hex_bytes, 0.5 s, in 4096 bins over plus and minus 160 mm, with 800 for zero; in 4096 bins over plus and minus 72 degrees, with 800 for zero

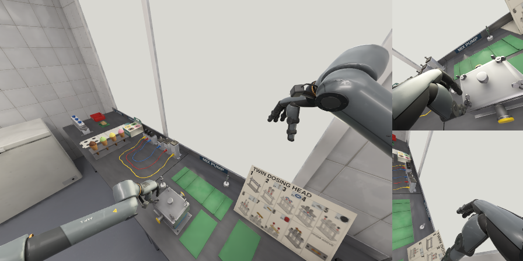R 292 236 381, 0 100 0, 4 0 100, 96, tips 17 -13 122, 29 106 123, 6 107 125, -18 107 121. L -224 674 384, -1 100 -1, -39 -1 -92, 11, tips 17 -27 124, 25 -66 125, 6 -44 75, -13 -40 67. Base. Camera 834, 0 55 84, 100 0 0

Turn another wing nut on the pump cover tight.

80080080080080080000080080080080080080080080080080080080080D8118358008017C1F307FB7DE7FE8038257FF8008008108027F4809800800800
